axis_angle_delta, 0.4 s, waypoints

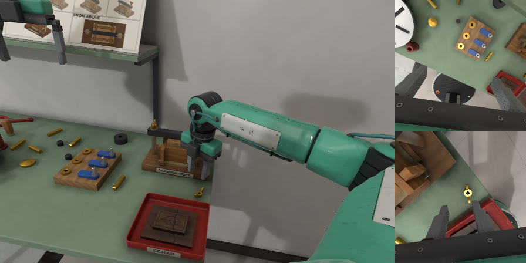R 579 -360 92, 0 0 -100, -73 -68 0, 40. L 683 46 374, 0 0 -100, 0 -100 0, 110. Camera 119 -240 503, 84 -19 -50, -17 -98 10

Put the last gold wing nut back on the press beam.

right position: -1.4 -1.2 -4.4; rotation: -0.29 0.42 -0.86 0.6
left position: 0.0 0.1 0.0; rotation: -0.62 -0.78 0.10 0.1
